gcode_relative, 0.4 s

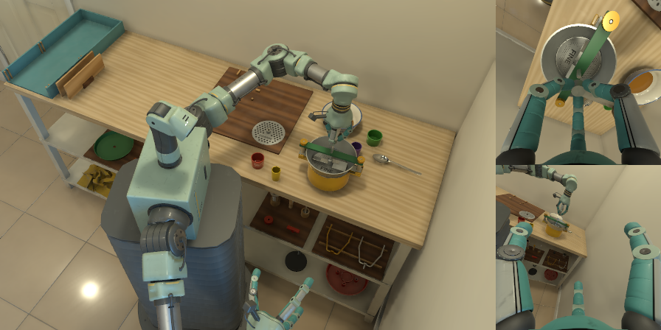R 379 -344 397, 37 92 -10, 93 -37 -4, 142, tips 0 -82 147, 71 41 147, -71 41 147. L 510 310 216, -1 0 -100, -67 74 0, 16, tips 0 15 145, 14 -8 146, -14 -9 146. Base. Camera 358 -790 1421, -9 62 -78, 99 12 -2

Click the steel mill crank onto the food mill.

T1 G91 G1 X0.2 Y-0.3 Z-0.1
T2 G91 G1 X-1.8 Y-0.4 Z-23.0 A0.4 B-0.4 C-2.5 S1.2
